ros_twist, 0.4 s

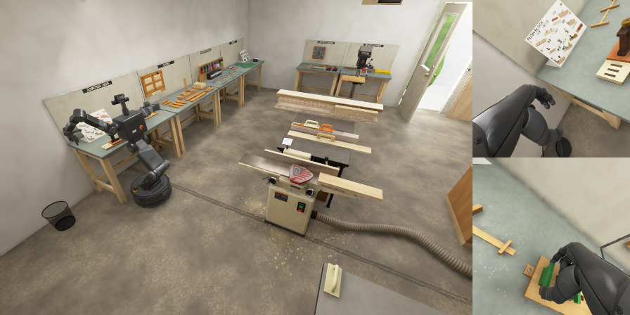R 503 -622 901, 0 0 -100, 100 -6 0, 33, tips 15 13 125, 15 78 125, 6 44 66, -10 41 59, -22 40 53. L 344 430 1066, 0 0 -100, -87 49 0, 48, tips 15 -15 124, 24 -78 125, 6 -78 125, -10 -40 66, -21 -39 60. Base. Camera -2044 1401 2289, 36 -72 -59, -90 -44 -1

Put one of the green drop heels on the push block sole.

right_twist: {linear: {x: -0.003, y: 0.014, z: 0.074}, angular: {x: 0.00, y: 0.00, z: 0.07}}
right_gripper: {position: 0.018}
right_thumb: {thumb_x: 0.000, thumb_y: 0.000, thumb_z: 0.000}
right_index: {index_x: 0.000, index_y: 0.000, index_z: 0.000}
right_middle: {middle_x: 0.000, middle_y: 0.000, middle_z: 0.000}
right_ring: {ring_x: 0.000, ring_y: 0.000, ring_z: 0.000}
right_little: {little_x: 0.000, little_y: 0.000, little_z: 0.000}
left_twist: {linear: {x: 0.000, y: 0.000, z: 0.000}, angular: {x: 0.00, y: 0.00, z: 0.00}}
left_gripper: {position: 0.048}
left_thumb: {thumb_x: 0.000, thumb_y: 0.000, thumb_z: 0.000}
left_index: {index_x: 0.000, index_y: 0.000, index_z: 0.000}
left_middle: {middle_x: 0.000, middle_y: 0.000, middle_z: 0.000}
left_ring: {ring_x: 0.000, ring_y: 0.000, ring_z: 0.000}
left_little: {little_x: 0.000, little_y: 0.000, little_z: 0.000}
cmd_vel: {linear: {x: 0.000, y: 0.000}, angular: {z: 0.000}}
